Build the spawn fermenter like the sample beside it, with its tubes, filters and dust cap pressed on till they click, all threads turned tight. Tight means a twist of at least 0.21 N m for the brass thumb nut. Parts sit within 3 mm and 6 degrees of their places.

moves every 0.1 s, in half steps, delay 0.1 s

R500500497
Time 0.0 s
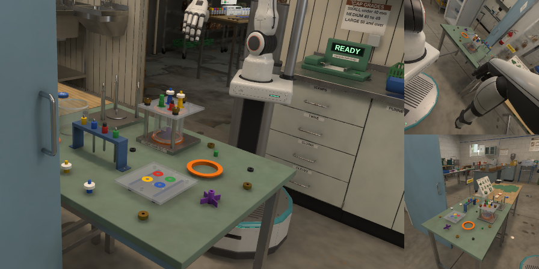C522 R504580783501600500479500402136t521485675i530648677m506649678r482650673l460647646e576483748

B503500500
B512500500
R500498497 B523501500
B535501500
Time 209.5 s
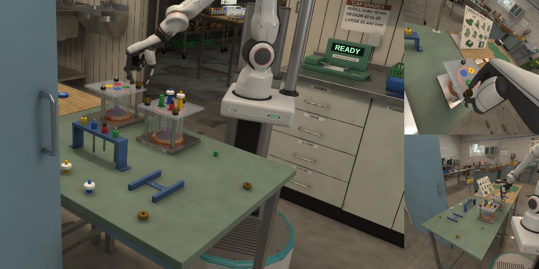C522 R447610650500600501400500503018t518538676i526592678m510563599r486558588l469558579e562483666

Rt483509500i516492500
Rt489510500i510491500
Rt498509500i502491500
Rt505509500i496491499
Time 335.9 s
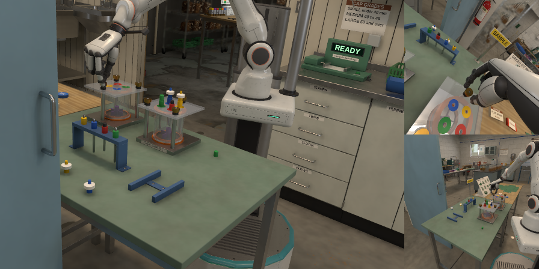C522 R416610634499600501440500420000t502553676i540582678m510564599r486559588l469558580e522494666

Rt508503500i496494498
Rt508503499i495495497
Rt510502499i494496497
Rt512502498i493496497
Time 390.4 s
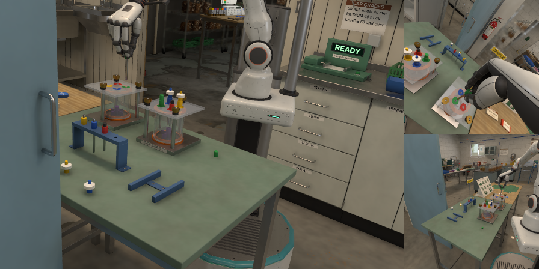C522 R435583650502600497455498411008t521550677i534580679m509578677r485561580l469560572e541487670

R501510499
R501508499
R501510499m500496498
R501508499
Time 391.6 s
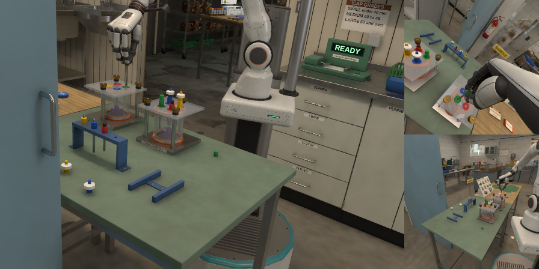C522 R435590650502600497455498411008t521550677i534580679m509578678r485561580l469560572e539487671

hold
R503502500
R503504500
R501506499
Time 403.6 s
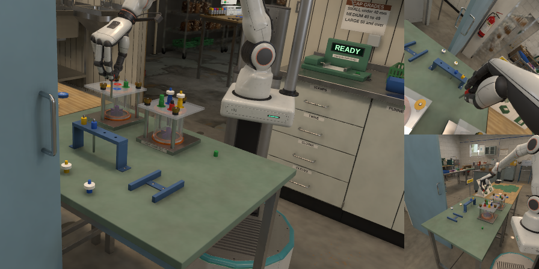C522 R430592604499600499444498417008t521550677i535580679m509578678r486561580l469560572e538488660

R490484601501502499500i497490496
R490486601
R491486603503502500500
R491484603503504500500
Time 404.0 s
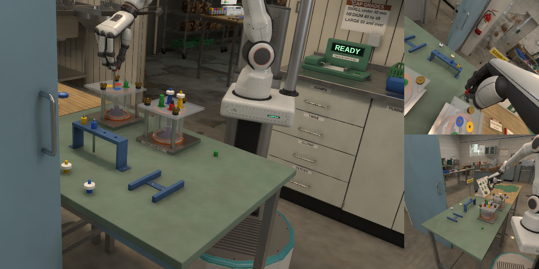C522 R428589626499600499443498418008t521550677i534580679m509578678r486561580l469560572e540487665

R491484600
R490484599501502499500
R492486592
R492488580501502499500
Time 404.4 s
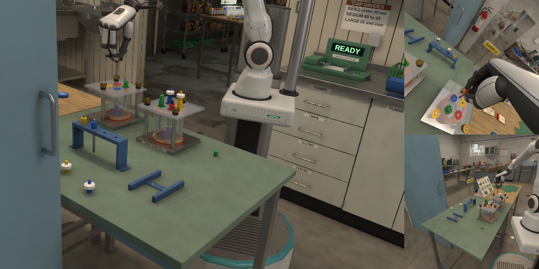C522 R426586645498600499441498419008t521550677i534581679m509578678r486561580l469560572e540487669

R495492556
R499496525
hold
Rt501511497i499492498m500496498
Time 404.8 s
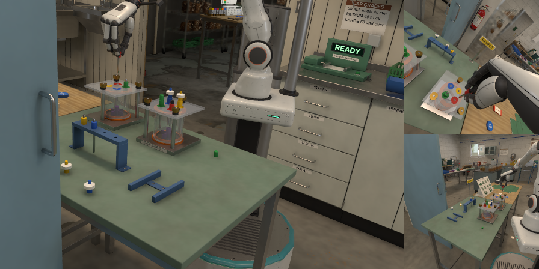C522 R425584657499600498440498420008t521550677i534581679m509578678r486561580l469560572e538488671

R501500499
Ri498492497
Ri498492497
hold
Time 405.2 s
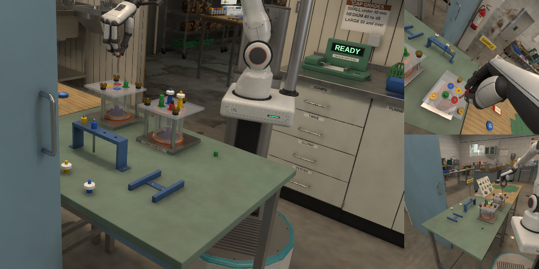C522 R425584657499600499440499420008t521550677i534580679m509578678r486561580l469560572e538488671

hold
hold
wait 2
R503498497
hold
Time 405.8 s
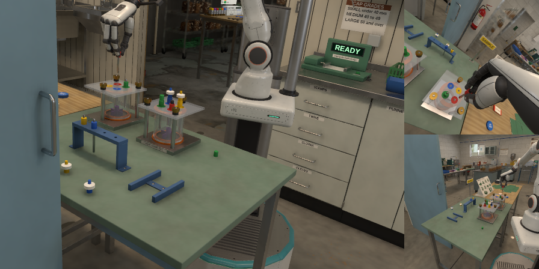C522 R425584657499600499440499420008t521550677i534580679m509578678r486561580l469560572e538488671

hold
R501500499
hold
hold
R501502499500502500500
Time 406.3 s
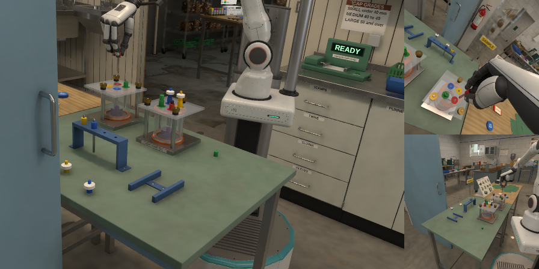C522 R425584657499600499440499420008t521550677i534580679m509578678r486561580l469560572e538488671

R503506500
R503508500
R503508500
R501508499
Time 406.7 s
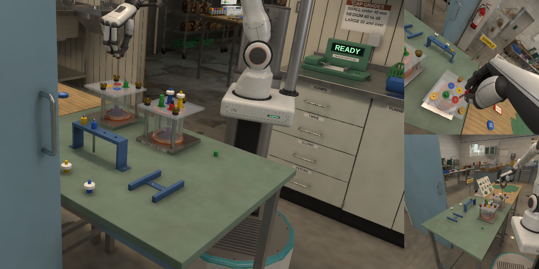C522 R425586657499600499440499420008t521550677i534580679m509578678r486561580l469560572e538488671

R501510499
R503510497
R503508497
R503508500
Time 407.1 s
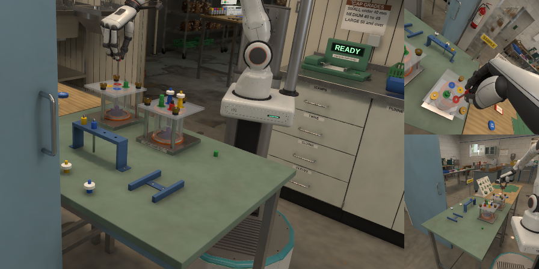C522 R425588657499600499440499420008t521550677i534580679m509578678r486561580l469560572e537488671

R503510500
R501510499
R501508499
R501508499
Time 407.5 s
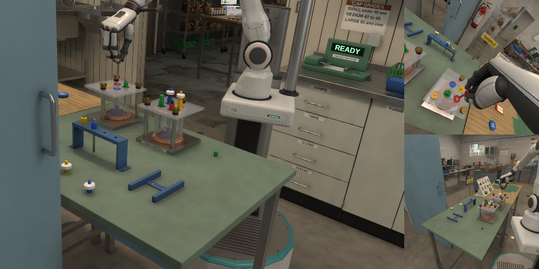C522 R425591657499600499440499420008t521550677i534580679m509578678r486561580l469560572e536488672

R503510500
R503510500
R501508499
R501508499
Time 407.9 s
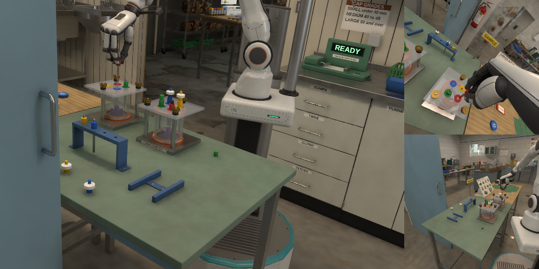C522 R425593657499600499440499420008t521550677i534580679m509578678r486561580l469560572e536489672

R501510499
R503510500
R503508500
R501506499
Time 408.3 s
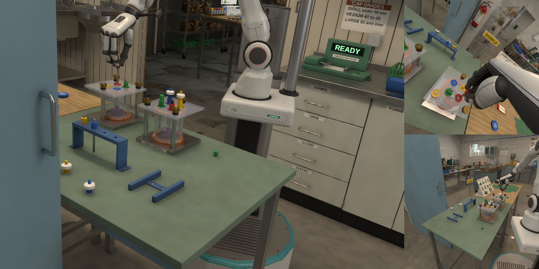C522 R425596657499600499440499420008t521550677i534580679m509578678r486561580l469560572e535489672

hold
R501502499
hold
R503502500
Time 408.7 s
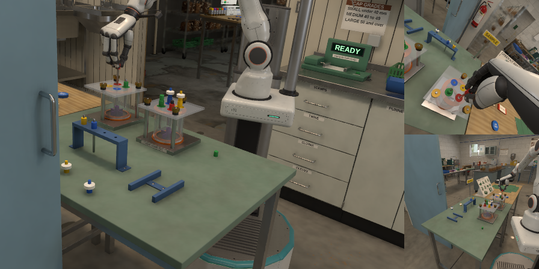C522 R425596657499600499440499420008t521550677i534580679m509578678r486561580l469560572e534489672

R503502500
R503504500
R501506499
R501506499
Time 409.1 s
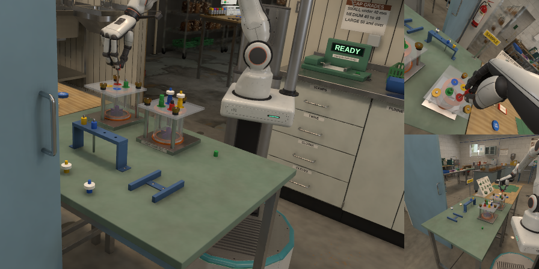C522 R425598657499600499440499420008t521550677i534580679m509578678r486561580l469560572e534489672

hold
hold
hold
R501524499t503518494i497488496m499493496r500500501l501499501
R501550499t504527490i496484494m499489494
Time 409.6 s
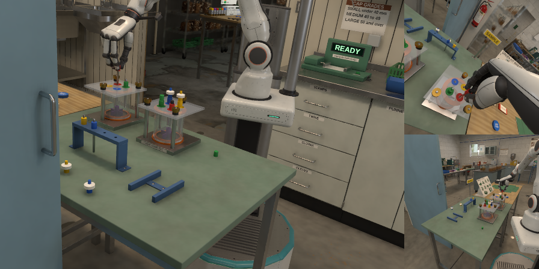C522 R425598657499600499440499420008t521550677i534580679m509578678r486561580l469560572e533490672

R503560500t504529489i496483493m499488494
R503554500t504530489i496482493m500488494r499500499
R503542500t504531488i496481492m499487494l500501499
R503530500t505534486i495479491m499486493
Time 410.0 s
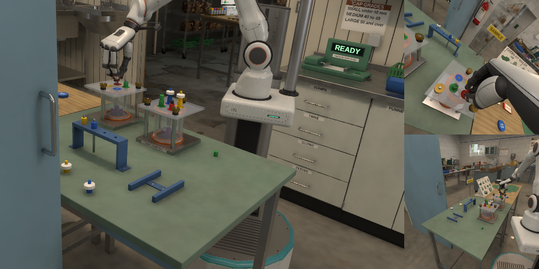C522 R425610657500600499440499420006t522551677i534580679m509577677r486561581l469559573e528492673

R503522500r500501499
R503528497500500500500t505535486m500488494
R501528499t504536484i495480492m500486492
R501528499
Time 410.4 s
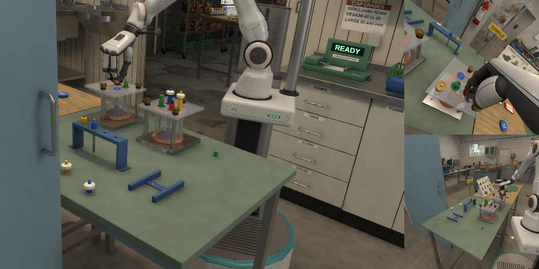C522 R425613657499600498439498420005t522551676i534580678m508575677r486561579l469560572e527492673

hold
R503524497
R503512497
R503498497
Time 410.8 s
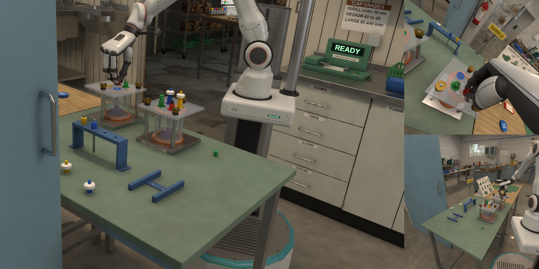C522 R425613657498600498440498420005t522551676i534580678m509575676r486561579l469560572e527492673

R503496497
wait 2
R503496497t501519494i498490496m499493496
R503494497t501500500i500499500m500499500
Rt500499500i500501500m500501500
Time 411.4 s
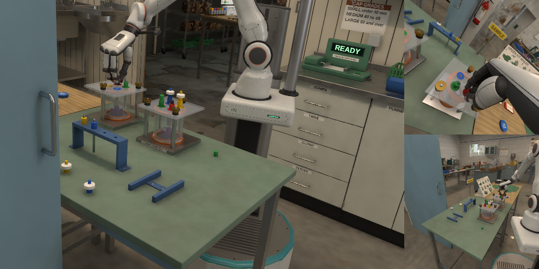C522 R425613657499600499440498420006t522551676i535581679m509576677r486561579l469560572e527492673

R503494497t500499500i499502500m500502500
R503494497t500499499i499502499m500502499
Rt500498500i499502500m500503500
Rt500493500i500508500m501511500r500497504l501497503
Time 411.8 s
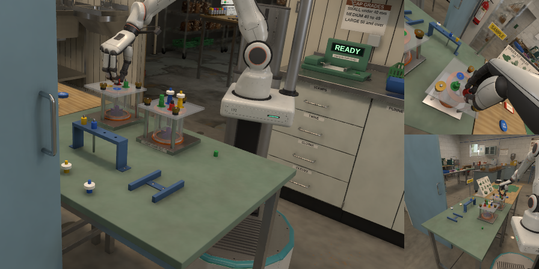C522 R425612657499600499440499420012t522548676i534583678m509579677r486561579l469560572e528492673

Rt499493500i500506499m500513500r500498504l500498504
Rt499497500i500504499r500497509l501497508
R501496499t500499500i500502500m500503501r500500506l501500505
R503478500m500500501r500499504l501500503
